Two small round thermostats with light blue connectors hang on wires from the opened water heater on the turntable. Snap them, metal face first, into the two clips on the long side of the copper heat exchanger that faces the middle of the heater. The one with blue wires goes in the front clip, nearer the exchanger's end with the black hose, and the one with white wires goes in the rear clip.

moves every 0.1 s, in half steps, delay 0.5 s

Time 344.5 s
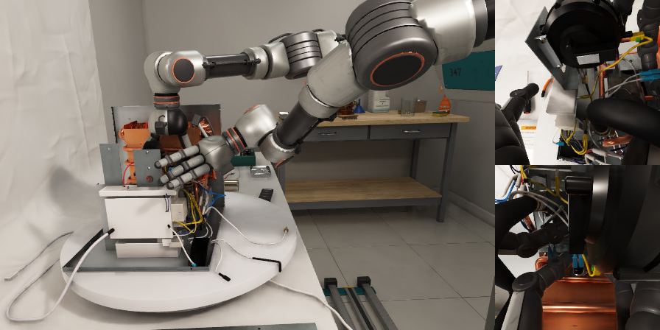C515 R453552446497600505400498491010t500486645i523578645m500514646r477578645e535487471 L457553424414547481498533594100t500559645i523397629m500442647r477398630e550489371

L501492502498504514500
L503492501498502514500e505516496
L503490501496502515500e507520492
L502490499496504515500e504518494
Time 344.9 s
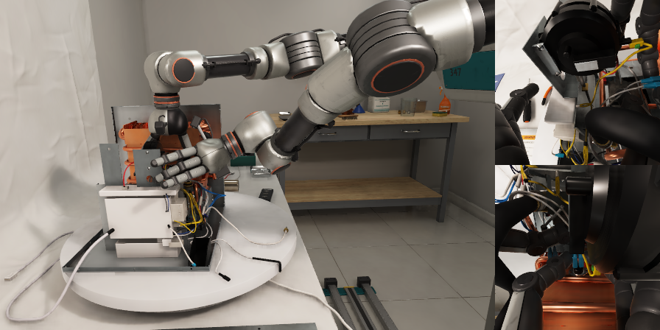C515 R453551446497600505400498491010t500486645i523578645m500514646r477578645e535487471 L455553424410540482496535594100t500559645i523397629m500442647r477398630e551492372

hold
R500500500
L500500500501500502500
Lt500500499
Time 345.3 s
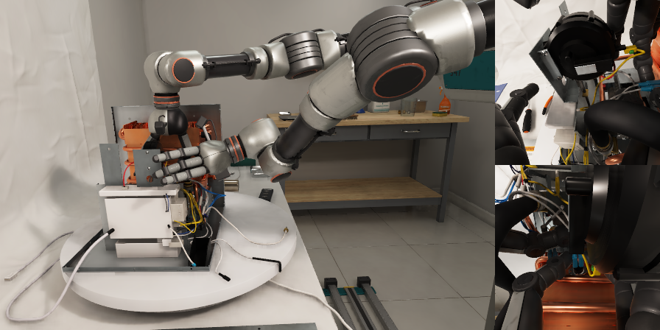C515 R453551446497600505400498491010t500486645i523578645m500514646r477578645e535487471 L455550425406530483494536593100t500559645i523397629m500442647r477398630e552494372

hold
Rt500509497m500487495
Rt500503499m500495499
Rt500499500m500501500
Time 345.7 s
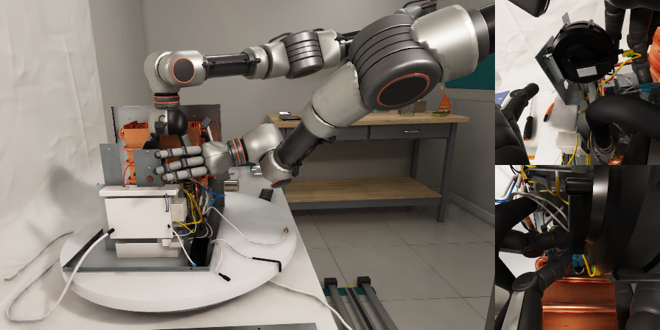C515 R453551446497600505400498491010t500486645i523578645m500514646r477578645e535486471 L455549425404523484494537593100t500560645i523397629m500442647r477398630e552496371

Rt500499500m500501500
Rt500498500m500502500
Rt500498500m500502500 Lt500500501
Rt500496499m500504499
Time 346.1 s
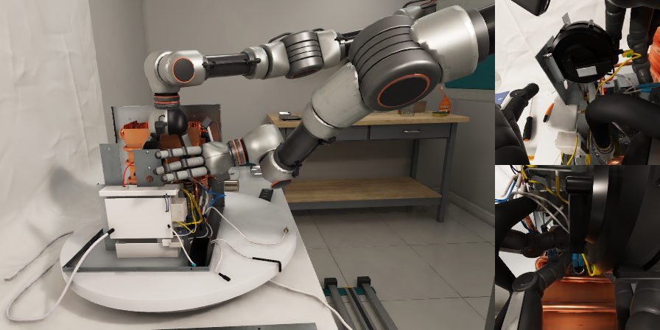C515 R453551446497600505400498491010t500486645i523578645m500514646r477578645e535486471 L455549425404522484493537593100t500560644i523397629m500442647r477398630e552496371

Ri500502499m500503499r500502499
Ri500513493m500501500r500513493
Ri500516491r500514492
Ri500516490r500514492
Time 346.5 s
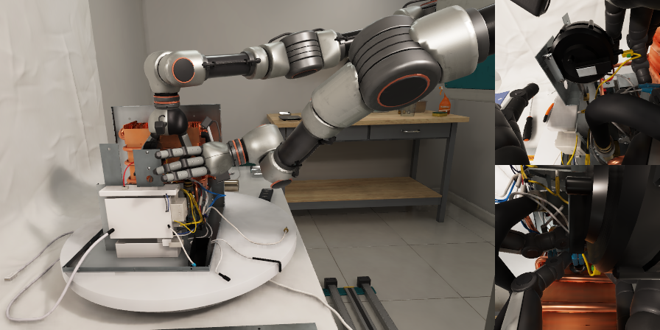C515 R453551446497600505400498491014t500484646i523578645m500516647r477578645e535486471 L455549425404522484493536593100t500560644i523397629m500442647r477398630e552496371

Ri500512491r500513491
Ri500509493r500511492
Ri500507495r500507494
Rr500504496
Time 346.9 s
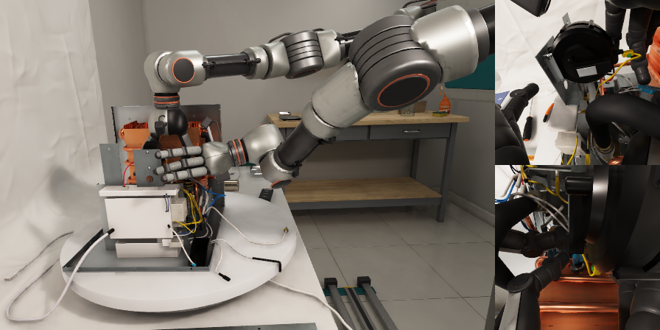C515 R453551446497600505400498491021t500480645i523581644m500519646r477581644e535486471 L455549425404523484493536593100t500560645i523397629m500442647r477398630e552496371

Rt500499500m500502500r500502498
R500496500498498501500i500501499r500504496 L500498500499500503500
R499494498496498500500t500497500m500503500r500503498 L502496499501500506500
R499494498496498500500t500498500 L503496501501500506500
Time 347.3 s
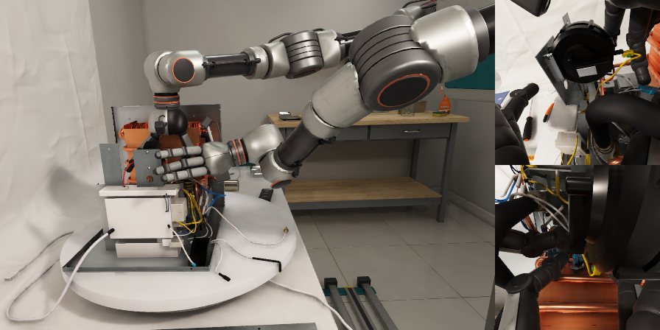C515 R453551446497600505400498491021t500480645i523598633m500518647r477598633e535486471 L455549425404523484493536593100t500560645i523397629m500442647r477398630e552496371

R499492498494500501500t500497500m500502500r500503497 L503496501501500506500e504514498
R499494498494500501500m500502500r500502498 L500496500501500506500
R499494498494498501500t500498500m500502500 L500496500501500506500
R499492498493498499500 L503496501500500509500
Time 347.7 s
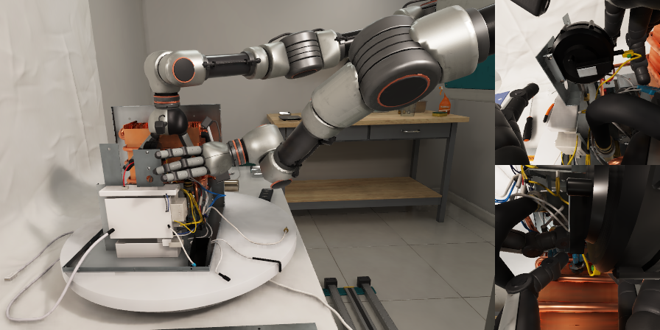C515 R453551446497600505400497491022t500479645i523601631m500519647r477599632e535487472 L455549424404522484493537593100t500560645i523397629m500442647r477398630e552496371

R498492501493498499500 L503496501e503512501
R498492501493498499500 L500496500501500506500e505518497
R500494500493498499500 L501496497502500508500e505520497
R500494500491498500500 L502496499502500508500
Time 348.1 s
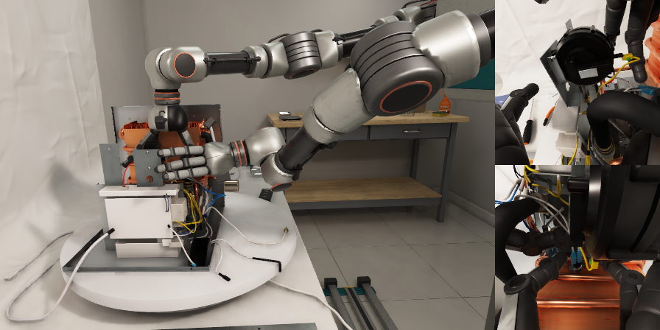C515 R453550446496600501401497490027t500477645i523601631m500522647r477602630e535486475 L456548424403517484491536593100t500560645i523397629m500442647r477398630e553498371

R500492500491498500500 L503496501499500507500
R501492502491498500500 L503496501499500507500
R500492500491498500500 L501496502501500506500
R500494500491498500500 L500498500501500506500
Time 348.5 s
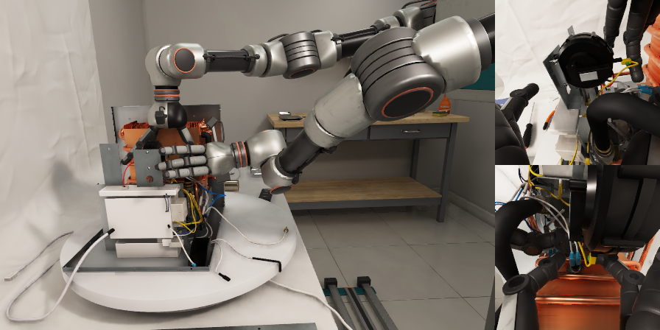C515 R452548446497600495401496489030t500476645i523601631m500523647r477602629e535486477 L456547425402512484489535593100t500560645i523397629m500442647r477398630e554501371

R500494500491498500500 L502498499501500506500
R500496500491498500500 L502496499502500508500e507516501
R500496500491498500500 L500496500499500507500e509520500
L500498500500500504500
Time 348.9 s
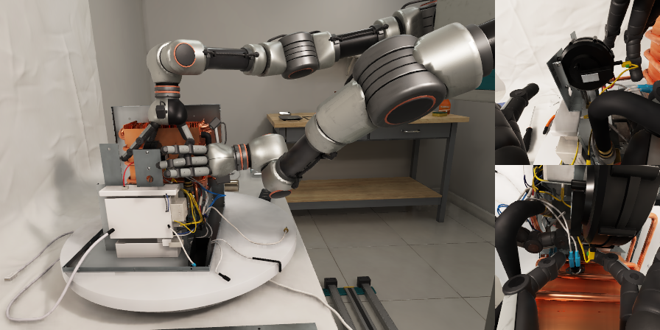C515 R452546446497599489401496487030t500476645i523601631m500523647r477602629e535486481 L456546425402507484487534593100t500560645i523397629m500442647r477398630e554503371

R499498503497500499500
hold
R500500500
hold
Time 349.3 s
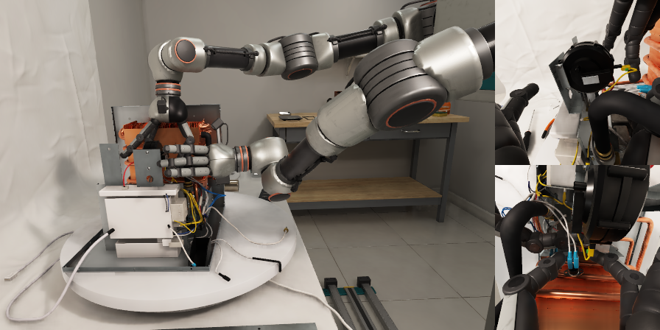C515 R452545445497598482401495486030t500476645i523601631m500523647r477602629e535487485 L457545425401502484486533593100t500560645i523397629m500442647r477398630e556505372

hold
R503500501503500501500t500501500m500499500
R504500500504500505500t500502500m500498500
R506502499504502505500t500505499i500501499m500492498r500499501
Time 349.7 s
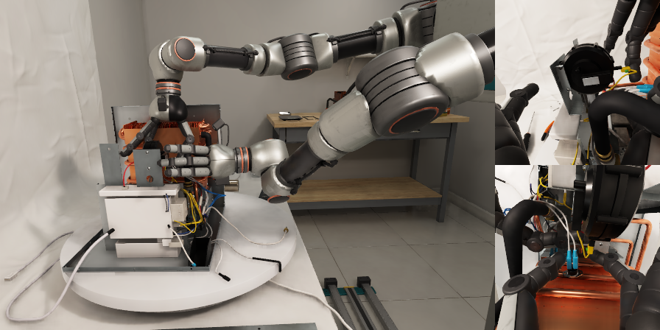C515 R452545446498598480401495486030t500476645i523601631m500523647r477602629e535487485 L457545425401500484485532593100t500560645i523397629m500442647r477398630e556506372

R509502500503502505500t500502500m500497500r500501500
R507502501503500505500t500504499m500493498r500499501
R506500499504500505500t500510497i500499501m500485495r500496503
Rt500500501i500503497m500502501r500500499
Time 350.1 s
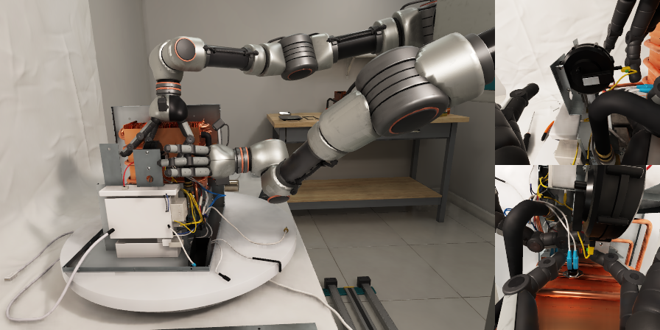C515 R452545446497598480401495486030t500476645i523601631m500523647r477602629e535487486 L457545425401500484485532593100t500560645i523397629m500442647r477398630e556506372

R502500499t500498501i500503497r500503497
Rm500508502r500502498
Rr500502498
Ri500503497m500501500r500502498
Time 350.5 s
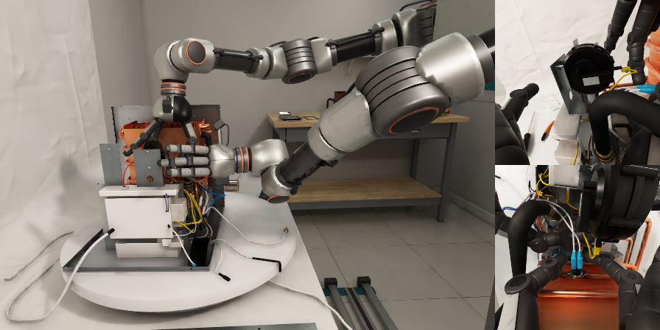C515 R454545446493598483401491486021t500479644i523601631m500518646r477603629e536490491 L457545425401500484485532593100t500560645i523397629m500442647r477398630e556506372

Rr500506495
hold
R501502502497502499500r500506494
R502502504495504498500r500503497
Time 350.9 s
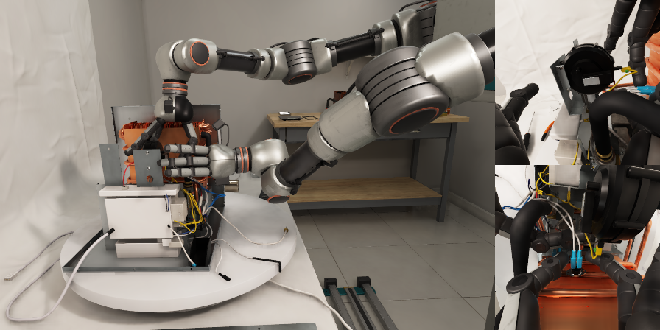C515 R454545446492598485401490487021t500480645i523601631m500519647r477598633e536490492 L457545425401500484485532593100t500560645i523397629m500442647r477398630e556506372

hold
Rr500503497
hold
hold
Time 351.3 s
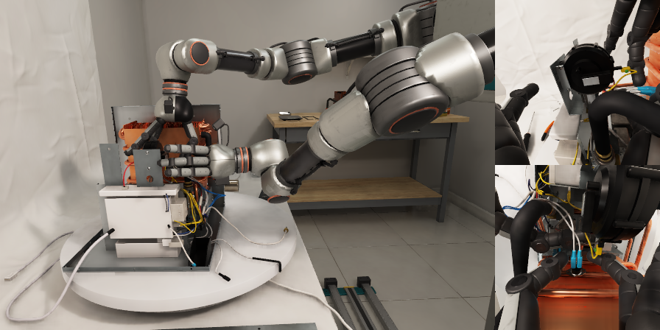C515 R454545446492598485401490487023t500479645i523600631m500520647r477600632e536490492 L457545425401500484485532593100t500560645i523397629m500442647r477398630e556506372

Rt500503500i500502498m500496500r500502498
Rt500505500m500495500
Rm500495500
Rt500505500m500495500
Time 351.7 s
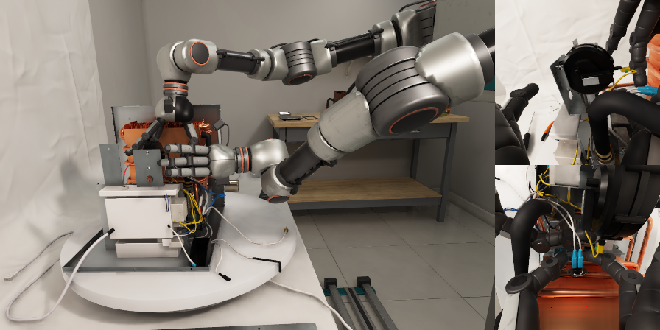C515 R455545446493598482401490489023t500479645i523600631m500520647r477600631e536491493 L457545425401500484485532593100t500560645i523397629m500442647r477398630e556506372

Rt500505500m500495500r500503497
Rt500501500m500498499
Rt500503498i500502498m500494497r500502498
Rt500506497i500499501m500489495r500499500
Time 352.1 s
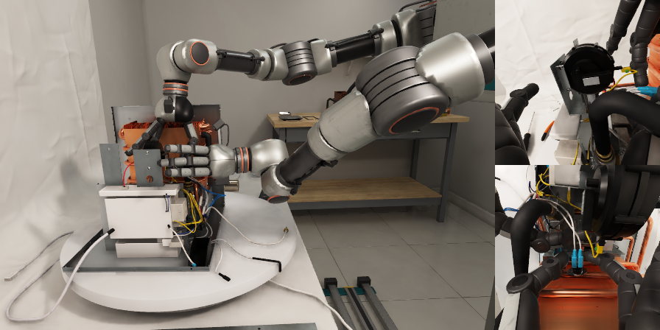C515 R455545446493598482401490489019t500481645i523600632m500517647r477600632e536491493 L457545425401500484485532593100t500560645i523397629m500442647r477398630e556506372

Rt500507497i500495504m500488495r500496503
Ri500493505m500489496r500495504
Ri500493505r500496503
Ri500493505r500497502
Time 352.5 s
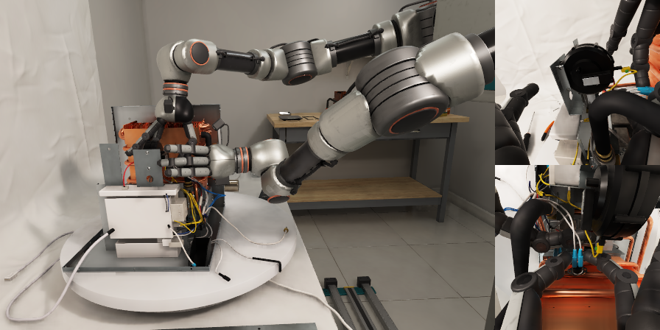C515 R455545446493598482401490489013t500484645i523600632m500515647r477599632e536491493 L457545425401500484485532593100t500560645i523397629m500442647r477398630e556506372

Ri500493504
Rt500511496i500495503m500483493r500501499
Rt500520490i500498501m500470484
Rt500528485i500497501m500460474
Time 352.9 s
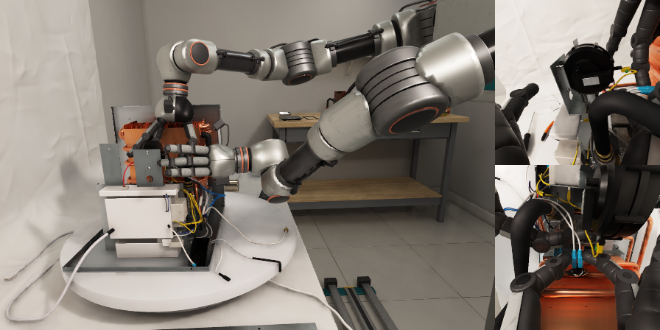C515 R455545446493598482401490489011t500484644i523595636m500513646r477593637e536491493 L457545425401500484485532593100t500560645i523397629m500442647r477398630e556506372

Ri500496502r500503498
Rt500527485i500495502m500461474r500502498
Ri500494503
hold
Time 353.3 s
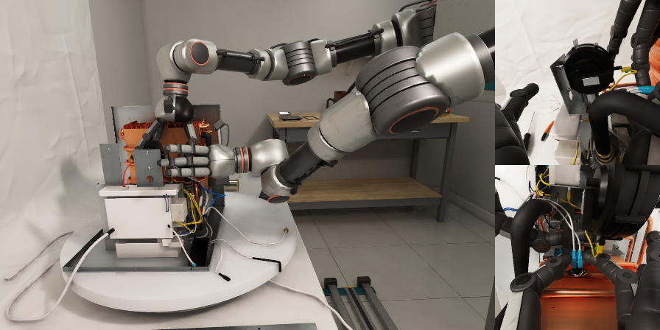C515 R455545446493598482401490489011t500485644i523587641m500513646r477587641e536491493 L457545425401500484485532593100t500560645i523397629m500442647r477398630e556506372

hold
L504504500500498491500
L507508501500498482500
L509510500501498479500
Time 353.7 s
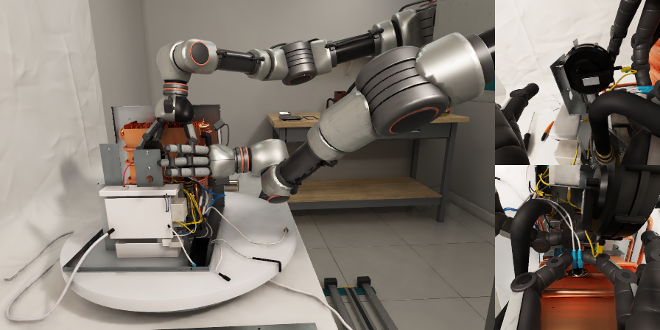C515 R455545446493598482401490489009t500486644i523583643m500512646r477587641e536491493 L457545425401500484485532593100t500560645i523397629m500442647r477398630e556506372

L510512502501498479500
L514508502501498484500
L519504502503498488500
L522502500503496488500
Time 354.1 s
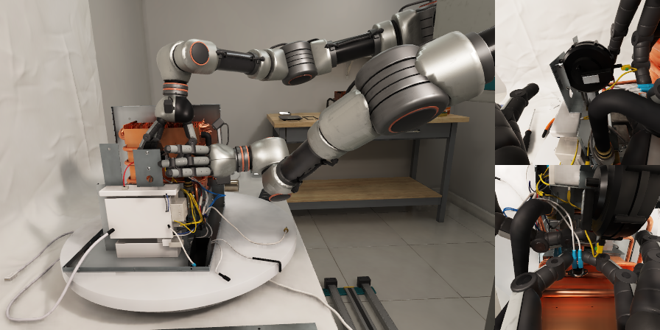C515 R455545446493598482401490489008t500486644i523578645m500512646r477584643e536491493 L457545425402505483486533593100t500560645i523397629m500442647r477398630e556506371

L523502502501496488500
R498500501504502500500 L528498502501498488500
R496502500510502502500 L530494501501498488500
R495504498512502503500 L531494500504498489500
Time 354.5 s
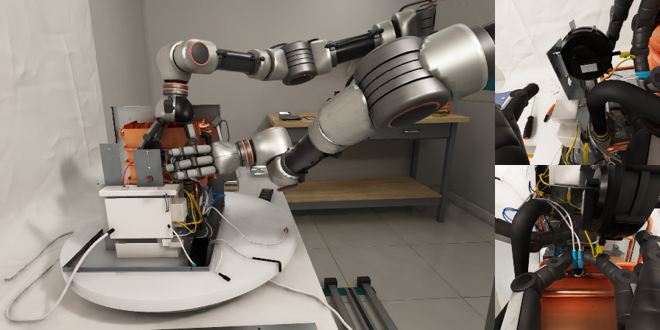C515 R455545446493598482401490489008t500486644i523578645m500512646r477584643e536491493 L460547425403518482489534594100t500560645i523397629m500442647r477398630e554503368

R495504498512504503500 L532494502504498489500e490478489
R493506499512504503500 L532494502506496495500e490474494
R493508499512502503500 L533496504508496498500e495486494
R491508500511502504500 L534496506511498499500
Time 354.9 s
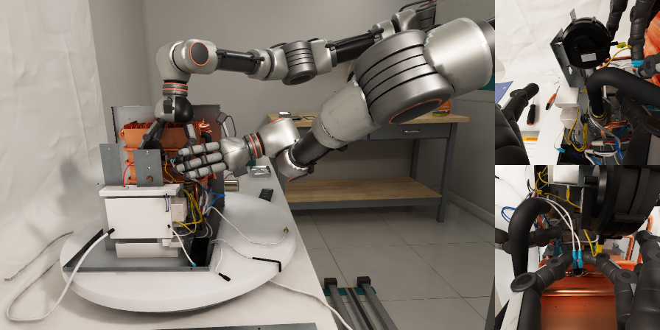C515 R454545446492599485401490489008t500486644i523578645m500512646r477584643e536490493 L466547425406527481490533594100t500560645i523397629m500442647r477398630e553502365

R493510499511502504500 L536496505512498501500
R495512498510502502500 L535496503512496501500
R496514500510502502500 L534496506513496500500
R498514501508502503500 L532494516521498503500
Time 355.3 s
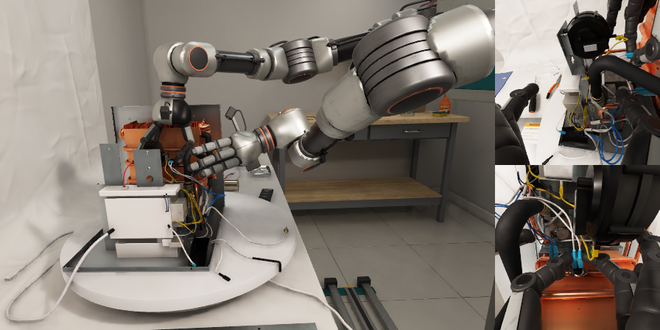C515 R453547446490599494401490490008t500486644i523578645m500512646r477584643e536490488 L473546426408533480490530595100t500560645i523397629m500442647r477398630e551498362

R498514501504502503500 L529494524531500505500
R500516500502502504500 L528494526536500505500
R501514502 L527494527536500505500
R501514502503502501500 L524496526536502505500
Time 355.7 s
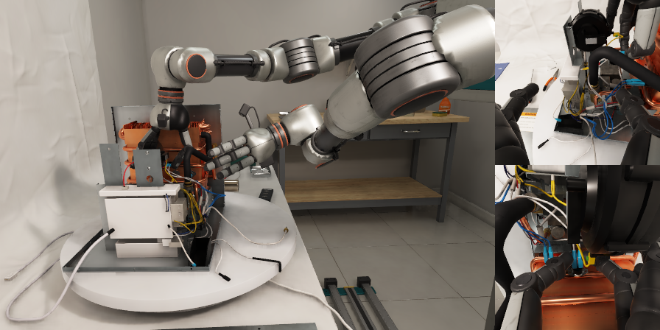C515 R451549446488599502401489491008t500486644i523578645m500512646r477584643e535489483 L481545427408534482488521597100t500560645i523397629m500442647r477398630e551498359

R503514501504502503500 L522498527538502504500
R503512501504502503500 L518500527538500504500
R504510505504502503500 L515502526536500505500
R504508505504502503500 L513502527536502505500e517534498
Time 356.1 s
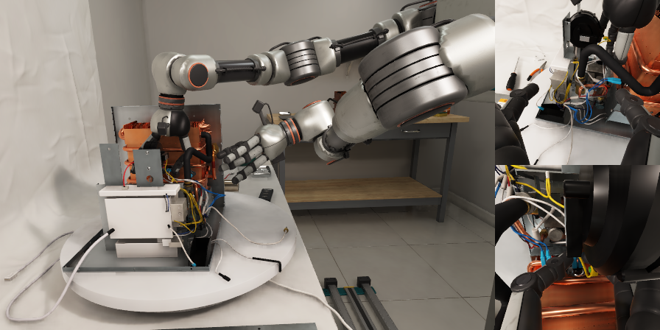C515 R451552446486599505401487492008t500486644i523578645m500512646r477584643e536491482 L488544432407535490488497599100t500560645i523397629m500442647r477398630e552502357

R504508505504502503500 L510506529537502507500e520540499
R503506501504502503500 L506508526537500507500e518534505
R503506501504502503500 L504510527536502505500e516528506
R503504501 L500510527536502505500
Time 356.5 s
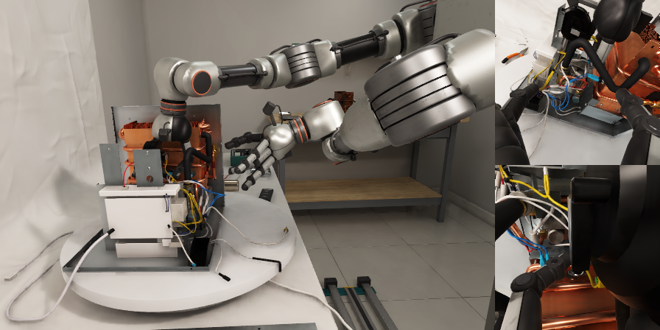C515 R452555447485599508401485493008t500486644i523578645m500512646r477584643e536493482 L492543438406534500488469594100t500560645i523397629m500442647r477398630e554507356

L498512528536502505500
L496514529536502505500
L497514526534502506500
L499510516521502503500
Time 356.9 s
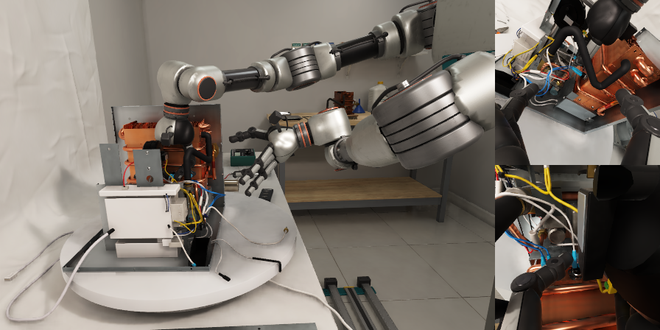C515 R452556447483598511402483494008t500486644i523578645m500512646r477584643e537495484 L494545444405529509491443582100t500560645i523397629m500442647r477398630e558514356

hold
hold
L499500498500500500500
hold
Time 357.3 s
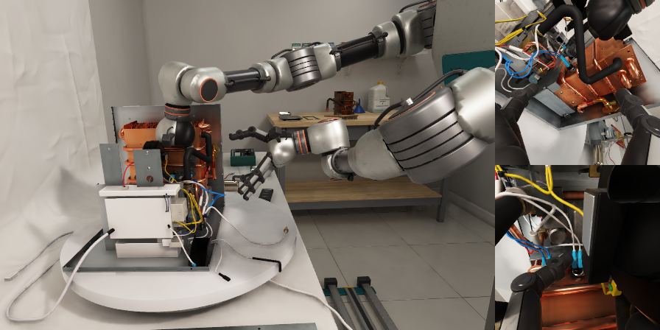C515 R453557448482598511402483494008t500486644i523578645m500512646r477584643e537495484 L493547451404522517494423563100t500560645i523397629m500442647r477398630e562520359

R498502501502500499500
R499502503504502500500
hold
R501500502503500501500
R501502502504500500500
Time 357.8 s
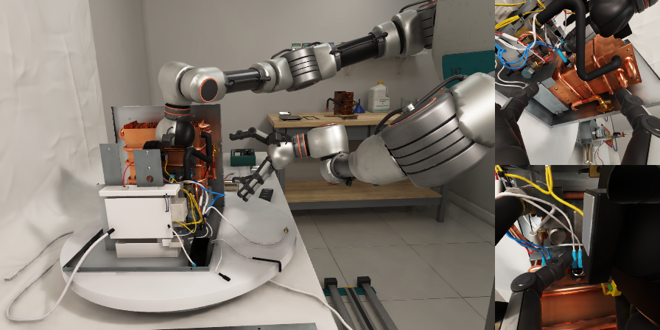C515 R453557448482598511402483494008t500486644i523578645m500512646r477584643e537495484 L493548452404520519495419558100t500560645i523397629m500442647r477398630e563522360

R501502502
hold
hold
hold
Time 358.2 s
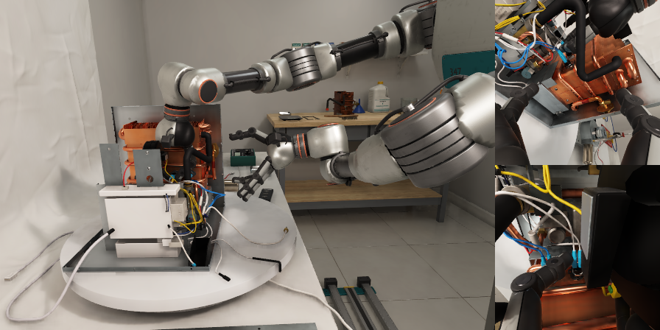C515 R453557448483598513402483495008t500486644i523578645m500512646r477584643e537495483 L493548452404520519495419558100t500560645i523397629m500442647r477398630e563522360

R501500502505500502500
R501498502508500503500
hold
hold
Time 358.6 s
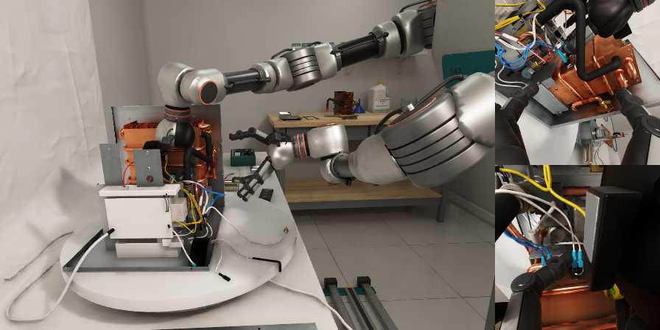C515 R453557448483597515402483495008t500486644i523578645m500512646r477584643e537495483 L493548452404520519495419558100t500560645i523397629m500442647r477398630e563522360

hold
hold
hold
R502498499
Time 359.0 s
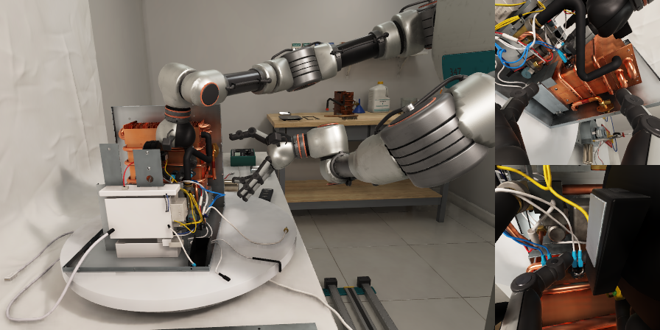C515 R453557449482597518402482494008t500486644i523578645m500512646r477584643e537495483 L493548452404520519495419559100t500560645i523397629m500442647r477398630e563522360

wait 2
R502498499500500500500
R503498496
R503498496500500500500
R503496496
hold
R502496499
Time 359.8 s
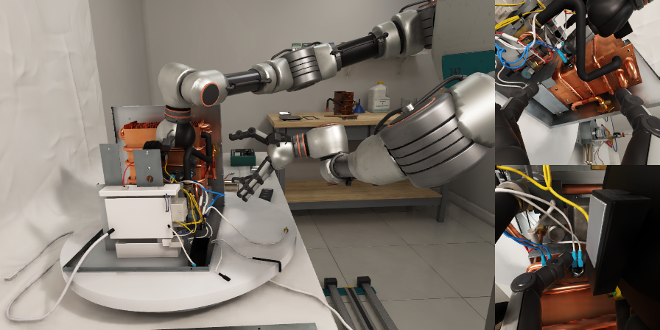C515 R453557449482597518402482494008t500486644i523578645m500512646r477584643e537495483 L493548452404520519495419559100t500560645i523397629m500442647r477398630e563522360

R503498501503500501500
hold
hold
R503498501
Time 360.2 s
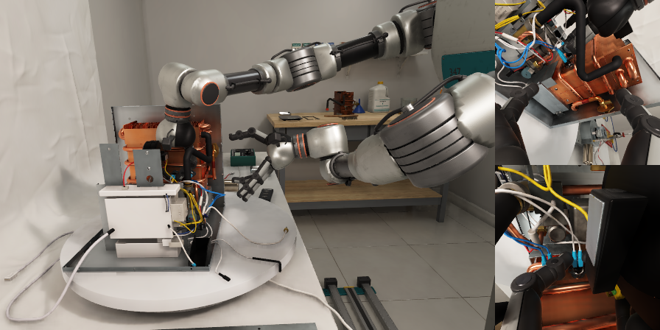C515 R453557448482597517402483495008t500486644i523578645m500512646r477584643e537495483 L493548452404520519495419559100t500560645i523397629m500442647r477398630e563522360

hold
R502500504500498500500
R502502504498498501500
hold
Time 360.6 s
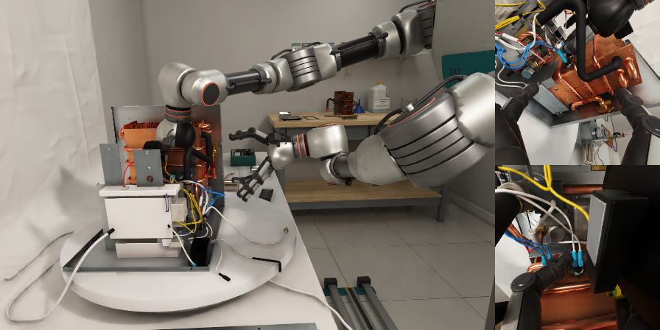C515 R453557449482597517402482495008t500486644i523578645m500512646r477584643e537495483 L493548452404520519495419559100t500560645i523397629m500442647r477398630e563522360

R501504502499500503500
R501504502
hold
hold
R502502504500500500500
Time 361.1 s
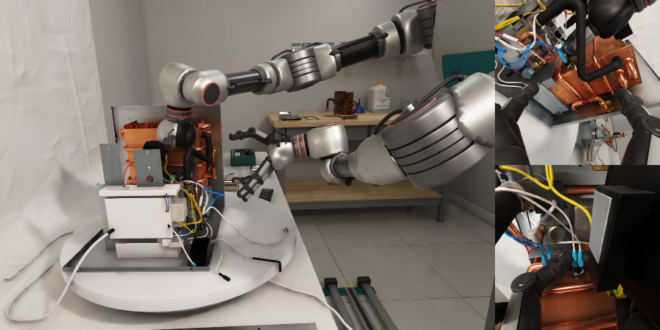C515 R453557449481597516402482494008t500486644i523578645m500512646r477584643e537495484 L493548452404520519495419558100t500560645i523397629m500442647r477398630e563522360

R500504504
R500504504498500501500
hold
R500504504
R500504504500500500500
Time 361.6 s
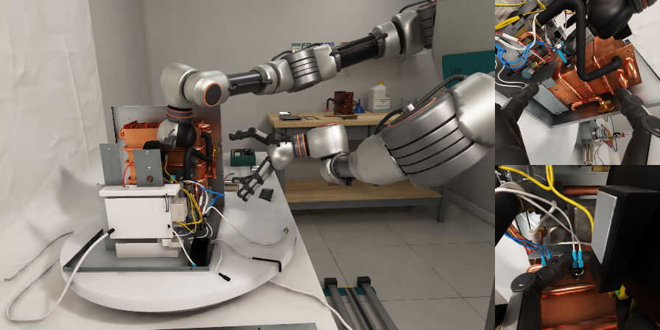C515 R453557449480597515402481494008t500486644i523578645m500512646r477584643e537496485 L493548452404520519495419558100t500560645i523397629m500442647r477398630e563522360

hold
hold
R501502502502500499500
R502500499504502500500
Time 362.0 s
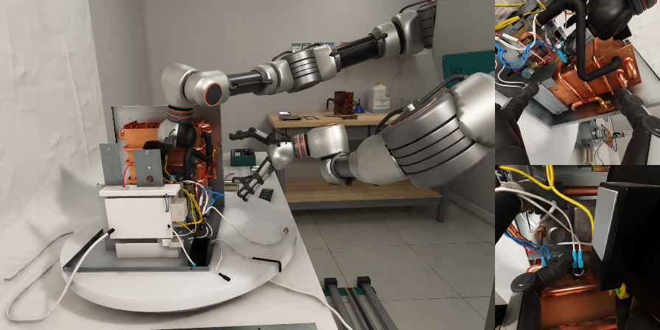C515 R453557449480597514402480494008t500486644i523578645m500512646r477584643e537496486 L493548452404520519495419558100t500560645i523397629m500442647r477398630e563522360

R500498500506502499500
R501498502506500499500
R503500501504500500500
hold
hold
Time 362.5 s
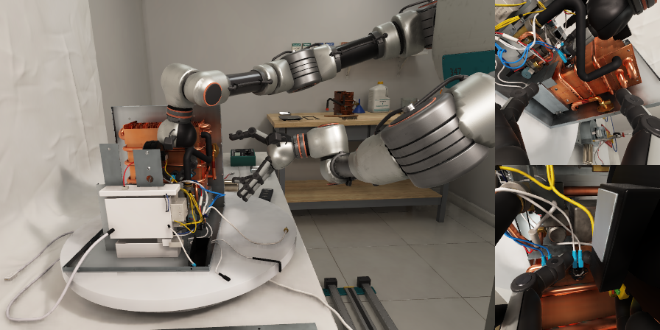C515 R453557448480597515402481494008t500486644i523578645m500512646r477584643e537496485 L493548452404520519495419558100t500560645i523397629m500442647r477398630e563522360

R500502500499500498500
R500502500496498497500
R500502500495498498500
hold
R500502500497500499500
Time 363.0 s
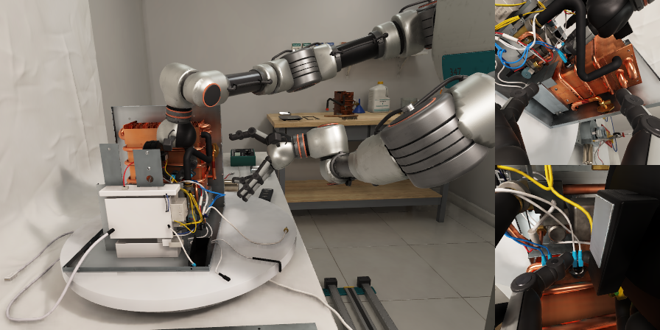C515 R453557449481596518402481494008t500486644i523578645m500512646r477584643e537496484 L493548452404520519495419558100t500560645i523397629m500442647r477398630e563522360

R501500497499500498500
R501500497
hold
hold
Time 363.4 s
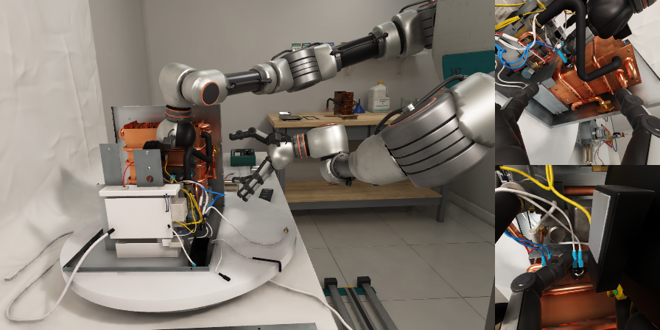C515 R453557448482597515402482494008t500486644i523578645m500512646r477584643e537496484 L493548452404520519495419558100t500560645i523397629m500442647r477398630e563522360

hold
R499500498
hold
hold
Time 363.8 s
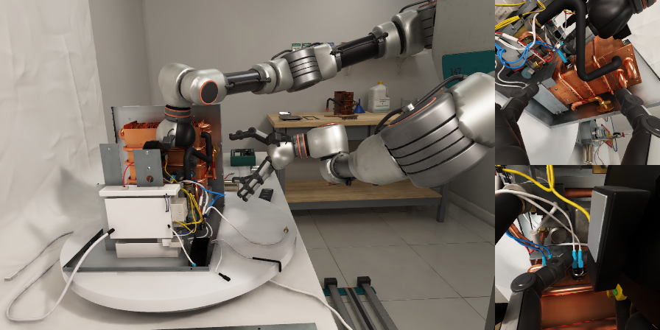C515 R453557448483598514402483494008t500486644i523578645m500512646r477584643e537495484 L493548452404520519495419559100t500560645i523397629m500442647r477398630e563522360

hold
R500500500504502500500
R500498500506502499500
R499498498
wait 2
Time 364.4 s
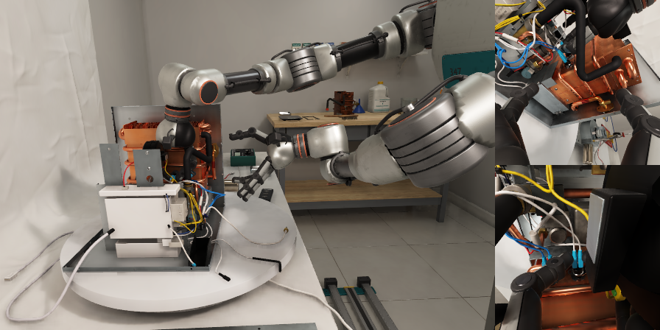C515 R453557448483598513402483494008t500486644i523578645m500512646r477584643e537495483 L493548452404520519495419559100t500560645i523397629m500442647r477398630e563522360

R500500500
R501500502504500498500
R500500504
R500500504
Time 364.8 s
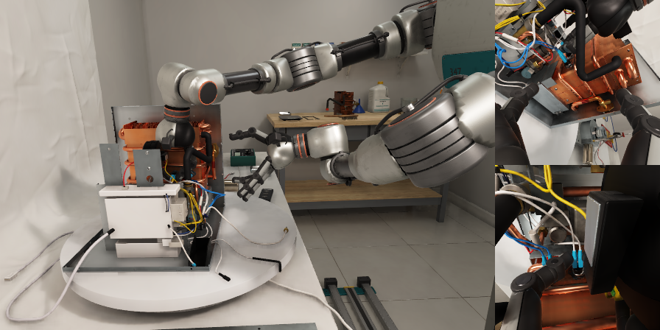C515 R453557448483597516401484495008t500486644i523578645m500512646r477584643e537495482 L493548452404520519495419559100t500560645i523397629m500442647r477398630e563522360

R500500504
hold
hold
R501500502498498501500
R501502502495498503500
